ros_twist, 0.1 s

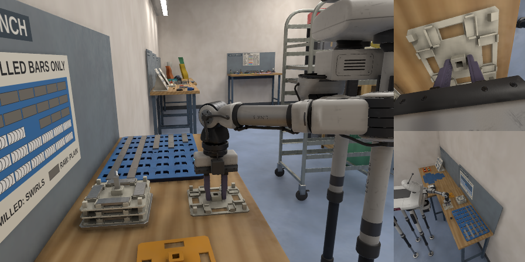R 541 217 17, 0 0 -100, -96 -27 0, 32. Base. Camera 462 926 377, 17 -95 -24, -99 -17 -3

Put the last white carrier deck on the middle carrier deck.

twist: {linear: {x: 0.000, y: 0.000, z: 0.000}, angular: {x: 0.00, y: 0.00, z: 0.00}}
gripper: {position: 0.018}
cmd_vel: {linear: {x: 0.000, y: 0.000}, angular: {z: 0.00}}
